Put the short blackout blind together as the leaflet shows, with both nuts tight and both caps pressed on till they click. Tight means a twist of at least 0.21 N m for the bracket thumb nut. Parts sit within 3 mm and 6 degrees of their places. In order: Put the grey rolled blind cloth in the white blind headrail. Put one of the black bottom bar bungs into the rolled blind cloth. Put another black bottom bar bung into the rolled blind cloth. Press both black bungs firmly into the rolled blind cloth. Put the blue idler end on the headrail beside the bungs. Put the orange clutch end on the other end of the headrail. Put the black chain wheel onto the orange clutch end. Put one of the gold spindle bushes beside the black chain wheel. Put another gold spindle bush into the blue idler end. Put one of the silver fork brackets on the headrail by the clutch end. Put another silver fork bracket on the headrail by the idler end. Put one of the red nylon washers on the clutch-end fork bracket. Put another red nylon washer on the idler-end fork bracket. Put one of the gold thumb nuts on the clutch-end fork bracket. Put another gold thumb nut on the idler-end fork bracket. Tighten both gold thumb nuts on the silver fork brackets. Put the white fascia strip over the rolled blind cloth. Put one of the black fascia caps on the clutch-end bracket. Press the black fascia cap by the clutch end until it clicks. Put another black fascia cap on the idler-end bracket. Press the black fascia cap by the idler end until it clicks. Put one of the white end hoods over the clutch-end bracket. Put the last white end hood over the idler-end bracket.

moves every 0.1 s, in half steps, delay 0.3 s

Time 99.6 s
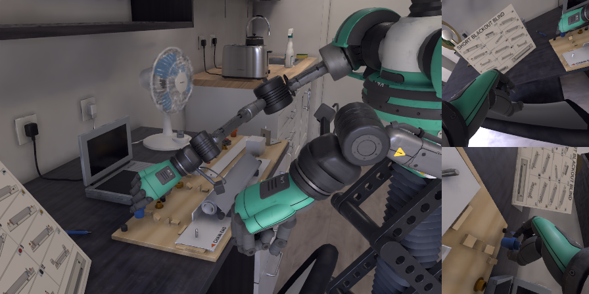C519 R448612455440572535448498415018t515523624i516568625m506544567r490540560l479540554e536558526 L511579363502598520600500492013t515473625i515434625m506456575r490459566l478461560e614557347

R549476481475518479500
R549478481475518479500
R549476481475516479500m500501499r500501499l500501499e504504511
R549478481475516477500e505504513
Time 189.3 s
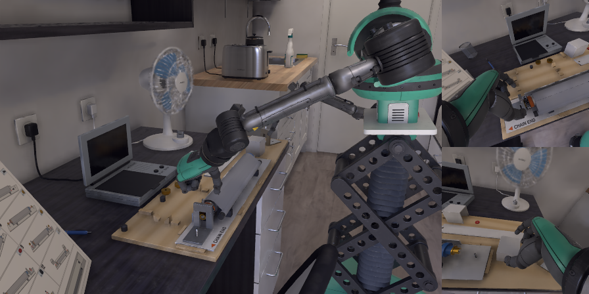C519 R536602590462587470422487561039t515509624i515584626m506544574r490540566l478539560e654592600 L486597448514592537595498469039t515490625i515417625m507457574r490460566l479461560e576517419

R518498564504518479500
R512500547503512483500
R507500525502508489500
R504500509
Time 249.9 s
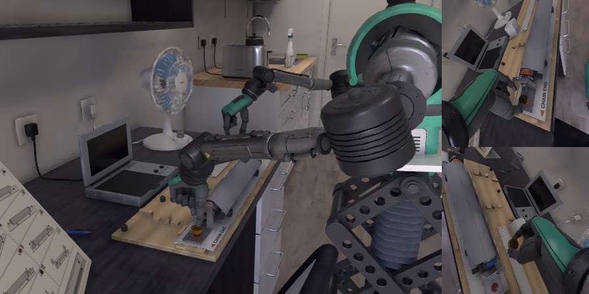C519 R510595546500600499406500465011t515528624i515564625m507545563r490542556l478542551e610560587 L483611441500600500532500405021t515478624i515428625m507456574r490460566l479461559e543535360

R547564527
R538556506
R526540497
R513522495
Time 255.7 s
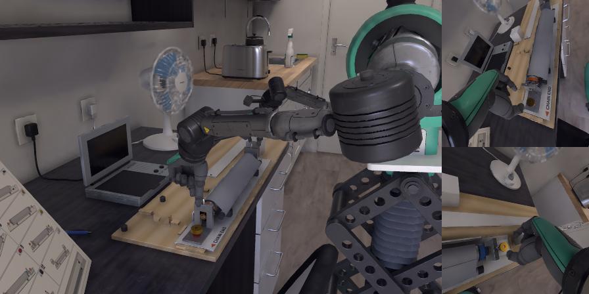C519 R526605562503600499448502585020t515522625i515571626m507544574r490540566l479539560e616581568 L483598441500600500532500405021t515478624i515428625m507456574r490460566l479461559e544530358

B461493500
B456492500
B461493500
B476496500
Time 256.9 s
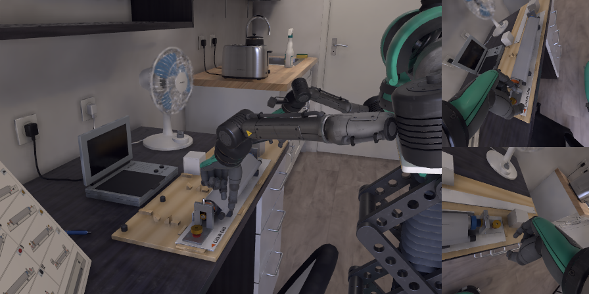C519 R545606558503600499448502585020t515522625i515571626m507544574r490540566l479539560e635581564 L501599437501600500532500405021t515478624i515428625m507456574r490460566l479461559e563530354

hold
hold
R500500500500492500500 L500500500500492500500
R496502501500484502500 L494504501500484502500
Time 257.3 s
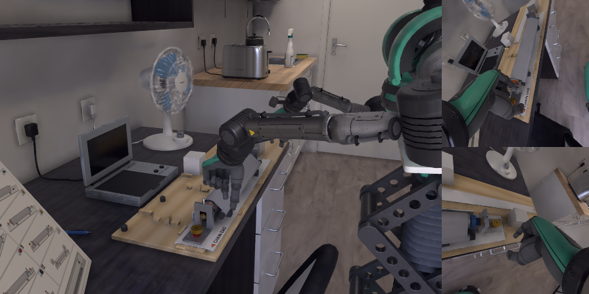C519 R545606558503600499448502585020t515522625i515571626m507544574r490540566l479539560e635581564 L502599437501600500532500405021t515478624i515428625m507456574r490460566l479461559e563530354

R492504502498472502500 L490510502500474502500
R488504502498464502500 L486512503500464502500
R488504502498460502500 L484512501500460502500
R488504502499460504500 L484512501501460504500
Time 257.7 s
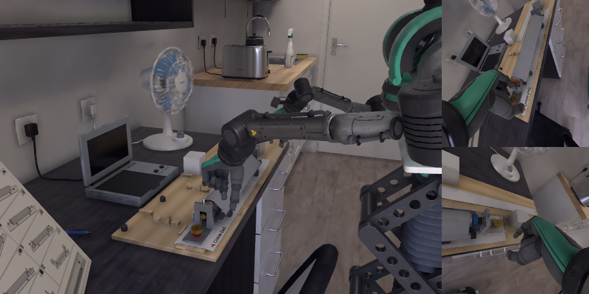C519 R545606558503600500442502581020t515522625i515571626m507544574r490540566l479539560e636580565 L501599437500600501539501408021t515478624i515428625m507456574r490460566l479461559e563530354

R488504502499460504500 L484512501501460504500
R488504502498460502500 L484512503501458504500
R488506502498460502500 L484512503501458504500
R487506505499460504500 L484512503501460504500
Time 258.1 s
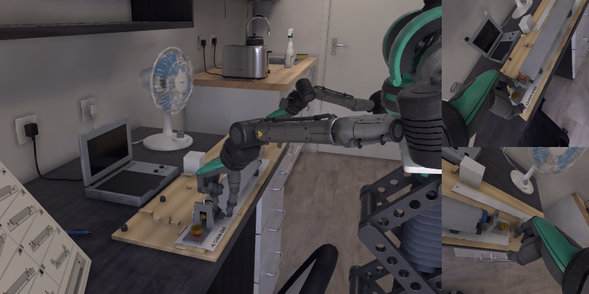C519 R542607559501600499421501562020t515522625i515571626m507544574r490540566l479539560e641576569 L498602438498600501563502422021t515478624i515428625m507456574r490460566l479461559e564531354

R487504505499458504500 L484510503501460504500
R489504504498458502500 L484510503500458502500
R488504502498460502500 L484512503500458502500
R488506502499460504500 L484514503501460504500
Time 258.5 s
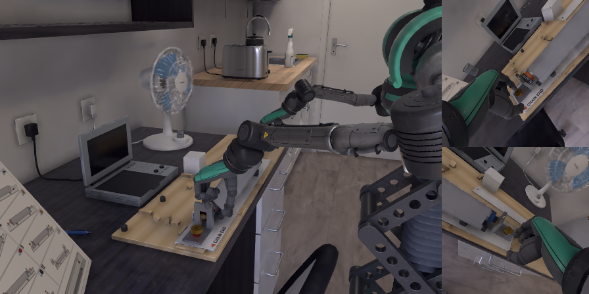C519 R539608560499600499407499537020t515522625i515571626m507544574r490540566l479539560e645572574 L495604438496600501582504443021t515478624i515428625m507456574r490460566l479461559e563534355

R488504502499460504500 L486514501501460504500
R489504504498460502500 L486512501498460502500
R487504505498460502500 L486512503498460502500
R487506505498460502500 L485512505501460504500
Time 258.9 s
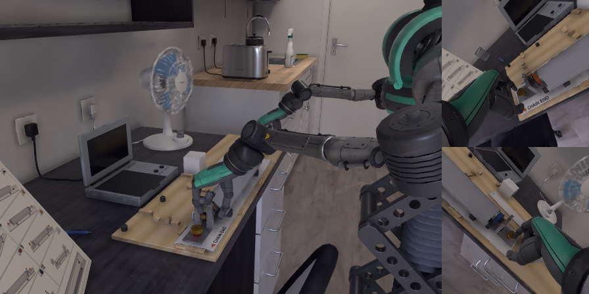C519 R537609560497600498400497508020t515522625i515571626m507544574r490540566l479539560e646566578 L491607439494600500595506469021t515478624i515428625m507456574r490460566l479461559e561541358

R489506504499460504500 L484512503501460504500
R489504504499460504500 L486512503500460502500
R488506502498458502500 L487510505500460502500
R486504503498458502500 L487512505500462502500
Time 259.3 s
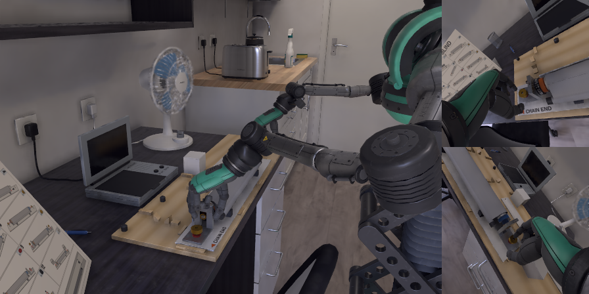C519 R534610561496600496402496479020t515522625i515571626m507544574r490540566l479539560e643563581 L488610440493600499600507497021t515478624i515428625m507456574r490460566l479461559e559550364

R487506505498458502500 L488510502498470502500
R486504503498460502500 L492508502498478502500
R488504502499460504500 L496502501500488502500
R488504502499460504500
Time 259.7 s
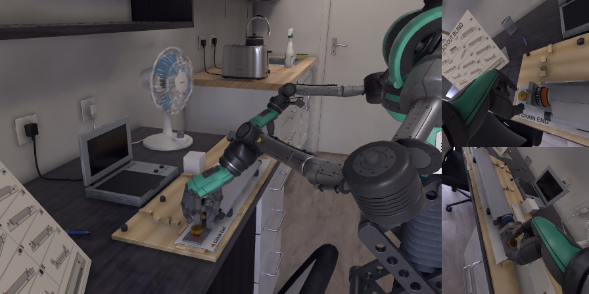C519 R531611561495600494413493452020t515522625i515571626m507544574r490540566l479539560e638563582 L485612440492600498597508524021t515478624i515428625m507456574r490460566l479461559e556559372

R489506504498460502500
R489504504500460502500
R491504504500468502500
R492502502500478502500
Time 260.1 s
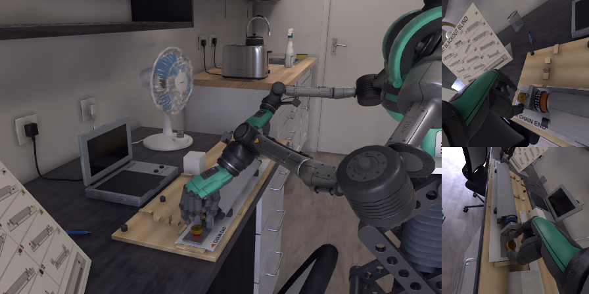C519 R529612562495599491430490429020t515522625i515571626m507544574r490540566l479539560e631564580 L484612440491600497594509532021t515478624i515428625m507456574r490460566l479461559e555562375

R496500501500488500500
hold
hold
hold
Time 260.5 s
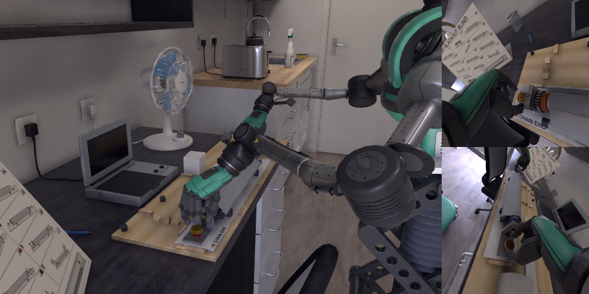C519 R527613562495599490446489416020t515522625i515571626m507544574r490540566l479539560e622565578 L484613440491600497594509532021t515478624i515428625m507456574r490460566l479461559e555562375

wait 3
L500500498
Le496494499
hold
R500500500
hold
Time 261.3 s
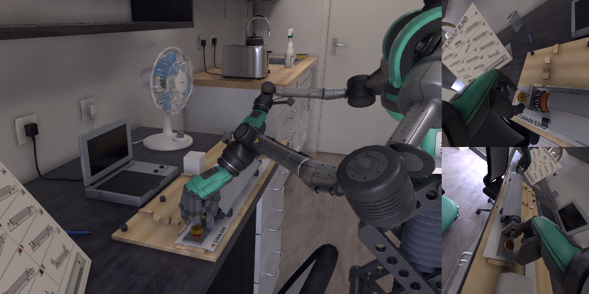C519 R527613562496599490447489416020t515522625i515571626m507544574r490540566l479539560e621565578 L484613440491600497594509531021t515478624i515428625m507456574r490460566l479461559e555562375

L500500500
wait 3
R500504500 L500504502
R500510500 L500510502
R500518500500498502500 L500518502
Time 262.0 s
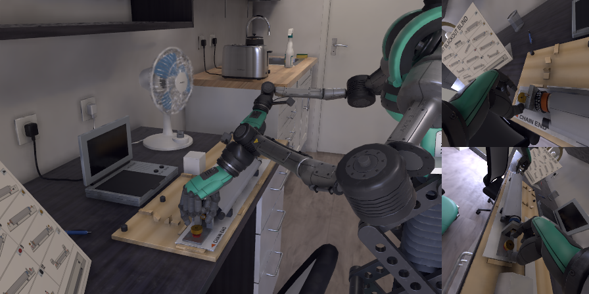C519 R527613562496599490447489416020t515522625i515571626m507544574r490540566l479539560e621565578 L484613440491600497594509532021t515478624i515428625m507456574r490460566l479461559e555561375

R500520498 L500522500
R500518498 L500520500
R500512500 L498512500
R500506500 L498506502
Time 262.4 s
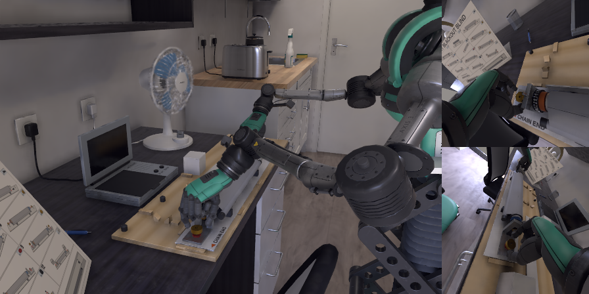C519 R527616562495599490448489415020t515522625i515571626m507544574r490540566l479539560e621565578 L484615441491600497594509531021t515478624i515428625m507456574r490460566l479461559e555562375

hold
Ri499500500
hold
Rt500504500i499497500 Lt500498500i500502500
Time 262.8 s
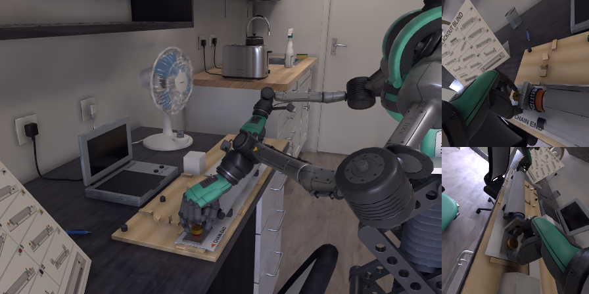C519 R527618562495599490448489415020t515522625i515571626m507544574r490540566l479539560e621566577 L484618441491600497594509531021t515478624i515428625m507456574r490460566l479461559e555563376

Rt500507500i500494500 Lt500496500i500505500
Lt500496500
Rt500506500i500498500 Lt500496500i500505500
Rt500501499i500497499 Lt500496500i500499500
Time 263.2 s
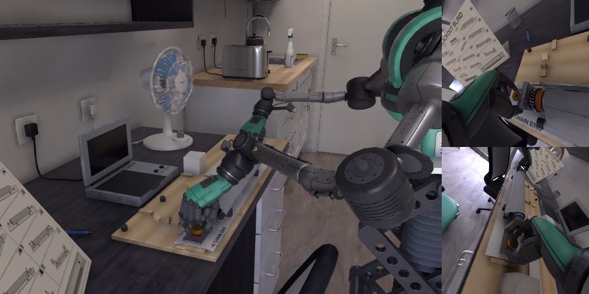C519 R527618562495599490448489415018t515524625i514570626m507544574r490540566l479539560e621566577 L484618441491600497594509531020t515477624i515429625m507456574r490460566l479461559e555563376

Rt501507498i502491498m500500499r500500499l500500499 Lt500496500i500499500
R502500500t501513496i502485496m500500497r500500497l501500497 Lt500496500
Rt502516495i503482495 Lt500496500
Rm500500497r500500497l501501497 Lt500501500i500502500
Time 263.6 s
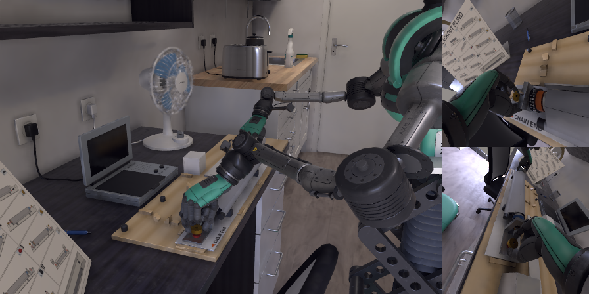C519 R527618562495599490448489415013t515528625i515568626m507544574r490540566l479539560e621566577 L484618441491600497594509532014t515472624i515431626m507456574r490460566l479461559e555563376

Rt501513497i502485496m500500497r500500497l501501497 Lt500496499i501507499
Rt501507498i501490497m500500497 Lt500490497i501513497m500500497r500500497l500500497
Rt501506499i501492498m500500497r500500497l500500498 Lt501485495i502517495l501500497
R500500500500508500500m500500497r500501497l500500498 L502498500500506500500m500500497r500500497
R502500500502546500500m500500497 L500498498500546500500t501485496m500500497r500500497l501499498
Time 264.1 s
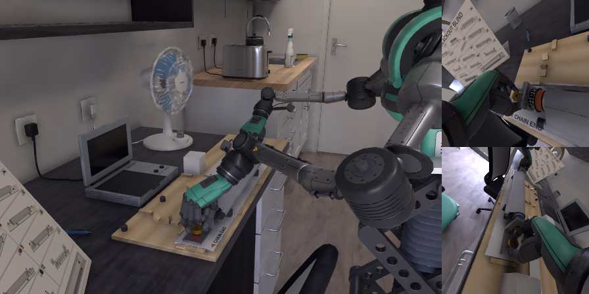C519 R527618562495599490448489415011t515530624i515567626m507544570r490540562l479540556e621566577 L484618441491600497594509532012t515470624i515431626m507456574r490460566l479461559e555563376

R504502499502586500500l500501499 L500498498500588500500m500500497l500500498
R503500495502604502500t501508498i500491498m500501498r500501499l500501499e588526490 L502498498502610500500m500500497r500500497l500500498
R501500494500604502500t502510497i501488497e570546463 L502500498502610498500t501484495m500500497r500499497l500500498e505414446
R500498498500590502500t502511497i501486497r500501499l500501499 L498500498504594499500
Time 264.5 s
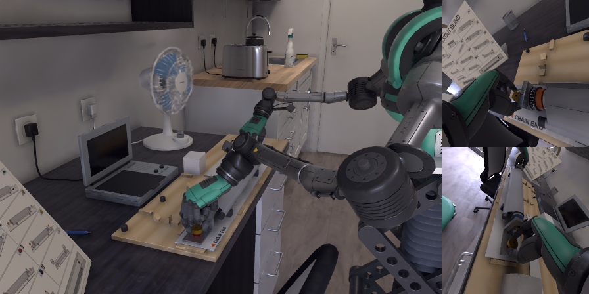C519 R526618562494599492438490422012t515529624i516567625m507544566r490541558l479540553e625567577 L484618441491600498598509520010t515469624i515433625m507456570r490460562l479460556e556561373

R500498500500572502500t503512496i502485496m500500499r499501499l500501499 L498498500504572499500t502486496m500500497r500499497l500499498
R500498500500560502500t503513496i502484495 L500498500504560499500
R500498500500556502500t503514496r500501499 L500498502504558499500
R500498500502556502500i503484495r500501499l500500499 L498498502502558500500t502485495m500499498r500499499l500499499
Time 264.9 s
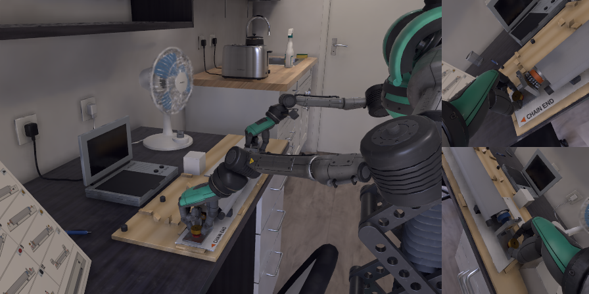C519 R527618561491600497402491480011t514530624i515567625m507545564r490542557l478541552e639573573 L484618440493600504586508450010t515469624i515433625m507456566r490459559l479460553e558545362

R500498500502556500500 L501498504502558500500
R500498500502558500500 L501498504504560499500
R500498500502558500500 L501498504504562499500
R500498500502572500500 L501498504504576499500
